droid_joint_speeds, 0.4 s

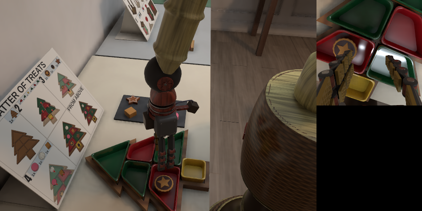R joints -31 26 22 117 1 16 -9, 406 228 877, -1 -1 -100, 64 -77 0, 60. Torso joints 292. Camera 226 685 1481, 30 -70 -65, -92 -40 1

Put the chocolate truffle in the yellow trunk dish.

[0.60, 0.07, -0.04, -0.14, -0.14, 0.15, -0.83, 0.54, 0.000]
